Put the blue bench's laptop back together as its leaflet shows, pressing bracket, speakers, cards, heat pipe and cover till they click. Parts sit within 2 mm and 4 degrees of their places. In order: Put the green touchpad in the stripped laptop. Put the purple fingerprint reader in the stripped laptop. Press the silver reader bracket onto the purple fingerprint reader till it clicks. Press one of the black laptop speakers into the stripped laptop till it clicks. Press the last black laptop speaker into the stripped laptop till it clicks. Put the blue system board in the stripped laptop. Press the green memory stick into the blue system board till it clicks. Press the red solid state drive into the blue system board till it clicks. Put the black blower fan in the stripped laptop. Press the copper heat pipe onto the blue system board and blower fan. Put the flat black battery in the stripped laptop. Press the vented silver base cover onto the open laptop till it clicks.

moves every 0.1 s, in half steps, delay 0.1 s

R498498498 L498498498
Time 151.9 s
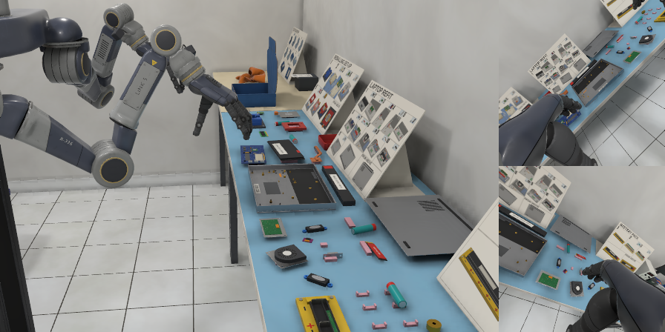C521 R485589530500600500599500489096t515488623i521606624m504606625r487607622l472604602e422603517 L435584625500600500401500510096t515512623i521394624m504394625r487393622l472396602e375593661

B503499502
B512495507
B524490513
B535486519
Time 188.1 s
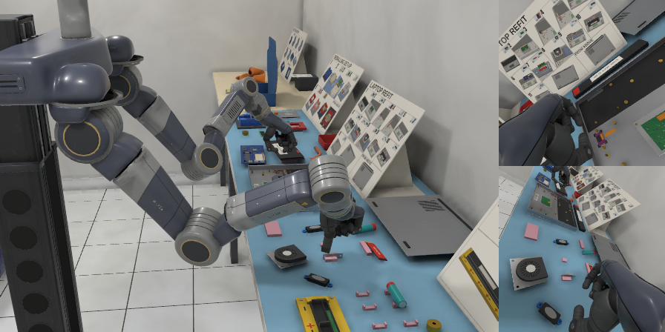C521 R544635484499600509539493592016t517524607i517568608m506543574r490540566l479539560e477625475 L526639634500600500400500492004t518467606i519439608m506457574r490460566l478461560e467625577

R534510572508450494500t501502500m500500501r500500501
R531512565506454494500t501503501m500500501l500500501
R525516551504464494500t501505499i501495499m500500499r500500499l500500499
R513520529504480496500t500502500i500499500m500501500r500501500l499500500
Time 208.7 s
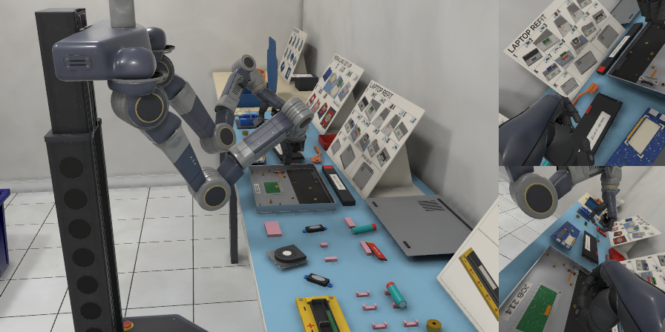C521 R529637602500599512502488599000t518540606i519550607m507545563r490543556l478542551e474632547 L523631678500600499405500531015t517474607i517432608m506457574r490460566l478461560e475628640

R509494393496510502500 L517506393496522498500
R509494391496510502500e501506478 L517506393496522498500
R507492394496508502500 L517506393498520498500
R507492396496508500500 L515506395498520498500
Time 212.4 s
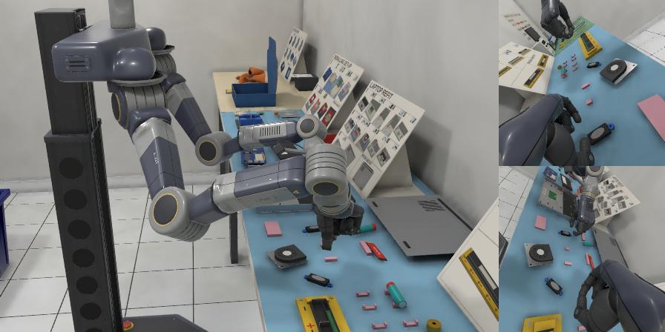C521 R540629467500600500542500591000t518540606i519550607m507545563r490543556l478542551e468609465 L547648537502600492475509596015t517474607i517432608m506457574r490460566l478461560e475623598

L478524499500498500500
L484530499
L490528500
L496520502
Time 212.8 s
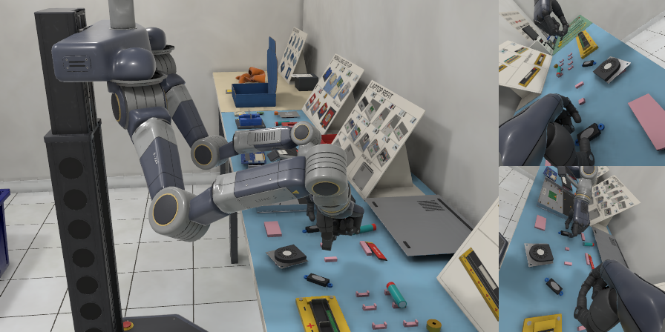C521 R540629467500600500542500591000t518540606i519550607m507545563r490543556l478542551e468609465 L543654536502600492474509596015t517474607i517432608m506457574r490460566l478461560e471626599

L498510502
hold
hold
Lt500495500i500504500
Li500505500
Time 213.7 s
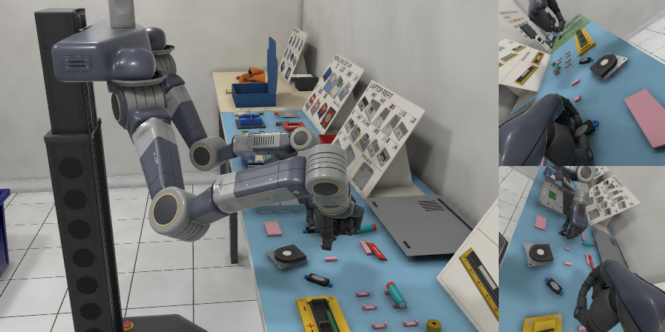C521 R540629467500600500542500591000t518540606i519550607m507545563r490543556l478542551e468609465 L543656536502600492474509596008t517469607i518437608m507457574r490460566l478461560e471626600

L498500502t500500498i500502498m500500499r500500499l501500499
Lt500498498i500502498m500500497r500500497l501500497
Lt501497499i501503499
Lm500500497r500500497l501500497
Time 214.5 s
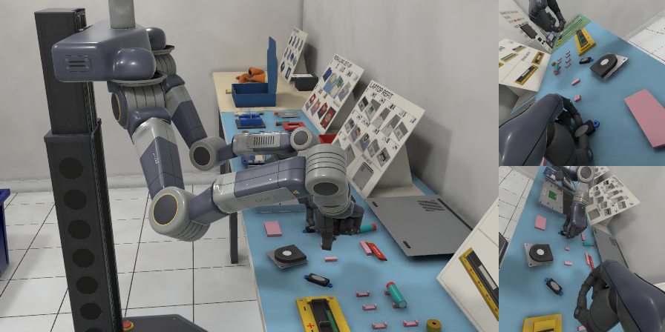C521 R540629467500600500542500591000t518540606i519550607m507545563r490543556l478542551e468609465 L543656537502600492474509596007t518469606i518438608m507456569r490460561l479461555e471626600

L498488500r500499499l500499499
L498476502
L498460502
L494450506
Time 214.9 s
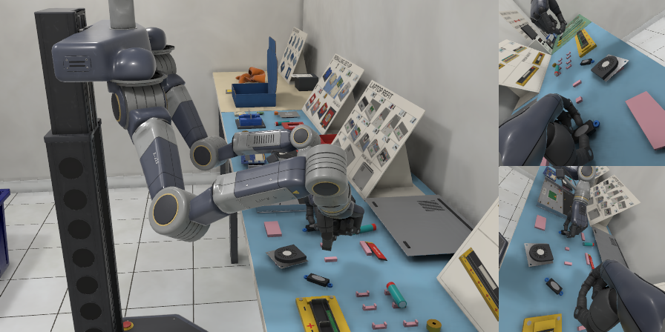C521 R540629467500600500542500591000t518540606i519550607m507545563r490543556l478542551e468609465 L543654536502600492474509596007t518469607i518438608m507456567r490459560l479459554e472626599

L483448521500504500500
L466454540500506500500
L451472556500510500500
L441492569500512500500e465532526
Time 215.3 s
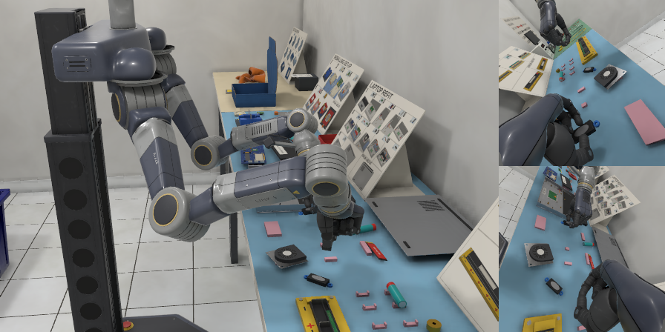C521 R540629467500600500542500591000t518540606i519550607m507545563r490543556l478542551e468609465 L539643541502600492476509597007t518469607i518438608m507456567r490459560l479459554e471626600

L438500575500512500500e461534528
L436500573500514502500
L437502573500514502500
L441504569500512502500
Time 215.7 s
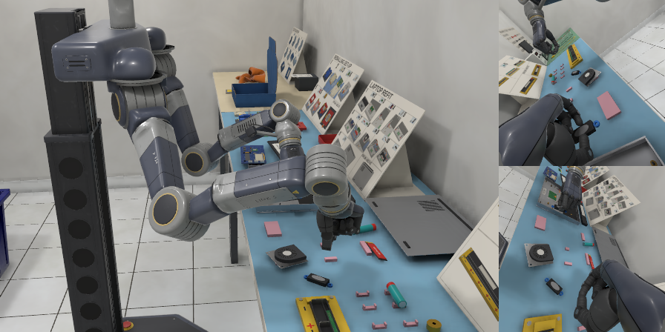C521 R540629467500600500542500591000t518540606i519550607m507545563r490543556l478542551e468609465 L524642558502600491486509599007t518469607i518438608m507456567r490459560l479459554e461636609

L453514554502508502500
L468526538502506502500
L483530521500504502500
L494526506
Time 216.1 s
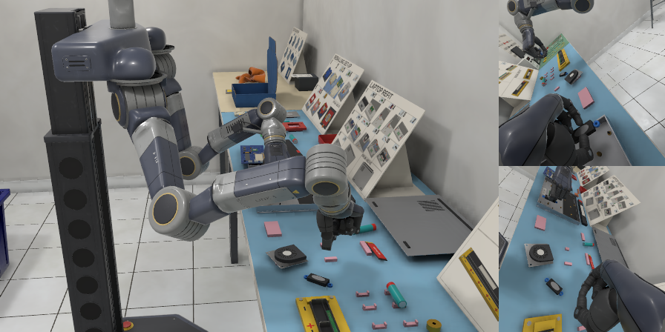C521 R540629467500600500542500591000t518540606i519550607m507545563r490543556l478542551e468609465 L516645568501600491491509599007t518469607i518438608m507456567r490459560l479459554e455639613

L498516502
hold
hold
L498498500
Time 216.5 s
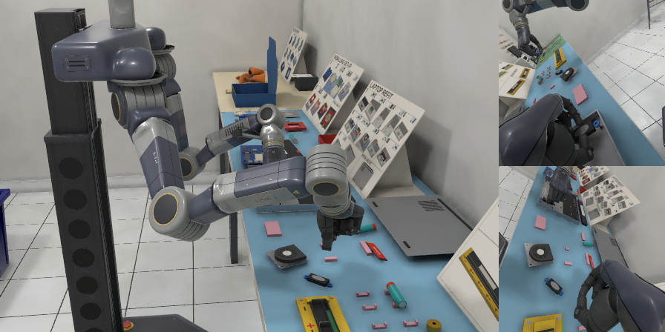C521 R540629467500600500542500591000t518540606i519550607m507545563r490543556l478542551e468609465 L516649569500600491492509599007t518469607i518438608m507456567r490459560l479459554e454640614

hold
hold
hold
L498498500
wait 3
L498504502
L498508504
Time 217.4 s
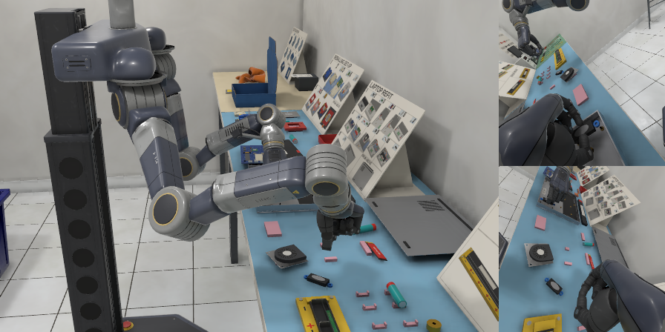C521 R540629467500600500542500591000t518540606i519550607m507545563r490543556l478542551e468609465 L516649568501600491492509599007t518469607i518438608m507456567r490459560l479459554e454640614

L496506504
hold
hold
hold
L498502504
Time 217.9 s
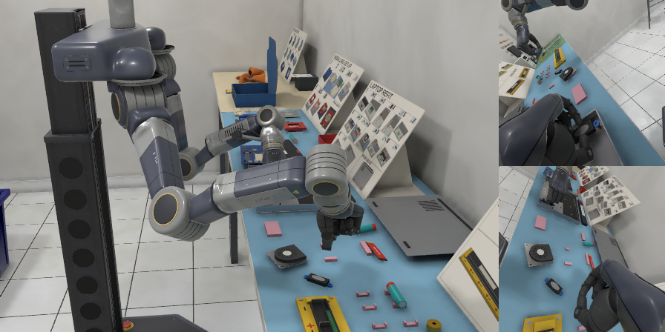C521 R540629467500600500542500591000t518540606i519550607m507545563r490543556l478542551e468609465 L515650569500600491492509599007t518469607i518438608m507456567r490459560l479459554e453640615

L500506504500500498500
L500510504
L498512502t500499499i500503499r500499499
Li500501500r500500499
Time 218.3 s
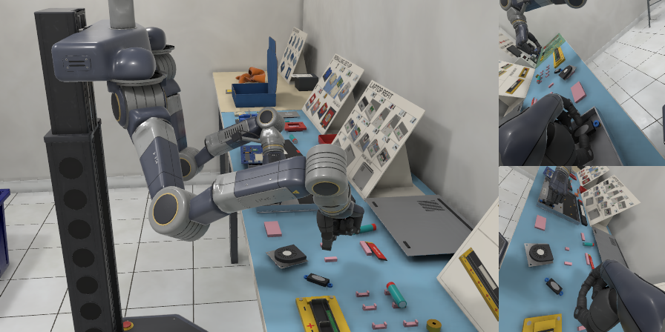C521 R540629467500600500542500591000t518540606i519550607m507545563r490543556l478542551e468609465 L516652569501600491492509599007t518469606i518438608m507456567r490459559l479459554e452640615

Lt500501500i500499500r500501500
L498500502t500503501i500498500r500501501
Li500497500
Lt500501500i500498500
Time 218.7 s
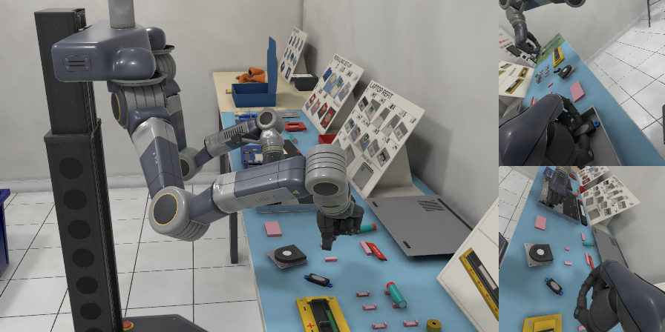C521 R540629467500600500542500591000t518540606i519550607m507545563r490543556l478542551e468609465 L516653569501600491492509599009t518471607i518437608m507456567r490459560l479459554e452641615

Lm500500502r500500502l500500502
Lt499500499m500500505l500501504
Li499500500m500500506r500501503
Lt499500500r500501503l500501503
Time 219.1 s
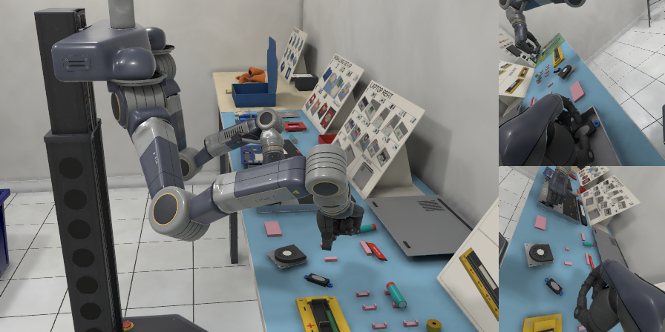C521 R540629467500600500542500591000t518540606i519550607m507545563r490543556l478542551e468609465 L516653569501600491492509599011t518471606i518435608m507457570r491460562l478460557e452641615

Lm500500503
Lr500500502
L498494502l501500501
L498490502t500496500i500505500r499499502
Lt500495500i501505500
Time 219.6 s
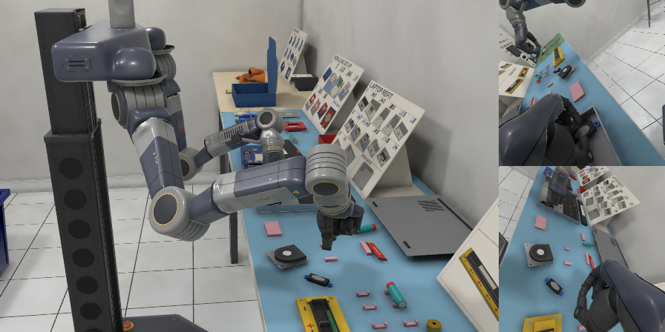C521 R540629467500600500542500591000t518540606i519550607m507545563r490543556l478542551e468609465 L516653569501600491492509599010t517471607i517435608m507457574r491460565l479461559e452641615

Li501505500
L498498500t500497500i501505500
Li500505500
Lt500498500i500506500
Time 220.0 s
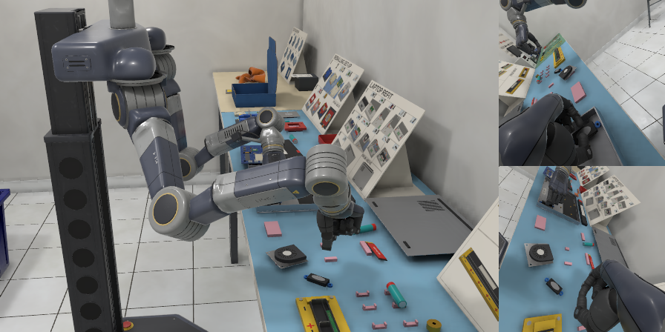C521 R540629467500600500542500591000t518540606i519550607m507545563r490543556l478542551e468609465 L516652569501600491492509599002t517466607i519442608m507457574r490460566l479461559e452640615

Lt500498500i500505500
Lt500497499i501505499
Lt500497500
Lt500497500
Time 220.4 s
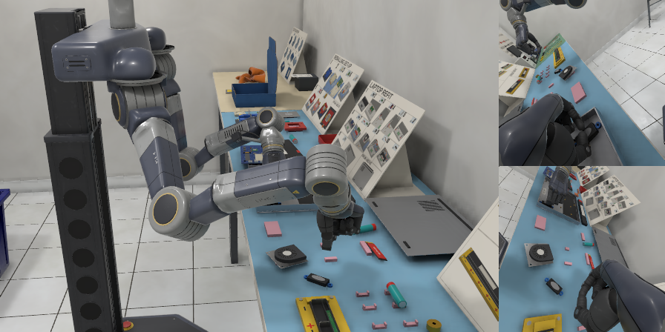C521 R540629467500600500542500591000t518540606i519550607m507545563r490543556l478542551e468609465 L516652569501600491492509599000t517463606i519448608m507457574r490460566l479461559e452640615

Lt500496500
L500500500504502500500t500495500
L500500500506502500500t500500499
L500500498506500502500t501498498i501503498m500500499r500500498l500500499
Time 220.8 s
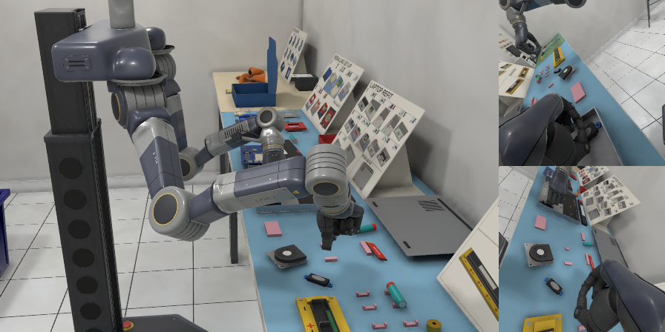C521 R540629467500600500542500591000t518540606i519550607m507545563r490543556l478542551e468609465 L516652569501600492493508599000t517460607i519449608m507457574r490460566l479461559e453640615

L500500498508500502500t501497498i501504498m500500497r500500497l500500497
L500504500
L500510500m500500497r500500497l500500497
L498508502m500500497r500500497
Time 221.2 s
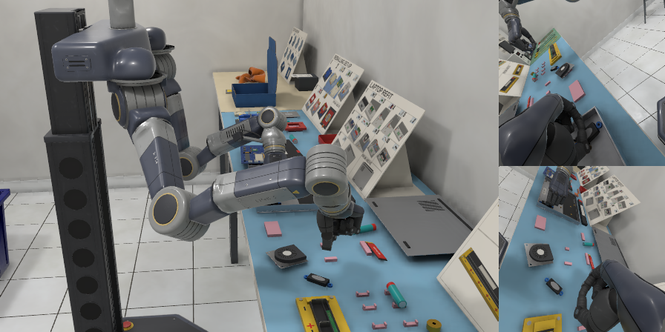C521 R540629467500600500542500591000t518540606i519550607m507545563r490543556l478542551e468609465 L516652568500600497493503600000t518460606i520449608m507457572r490460564l479461557e454639614

L496500502m500500497l501499498
L498488502m500500497r500499498l501499498
L498474500r500499498
L498452500m500499498l500500499
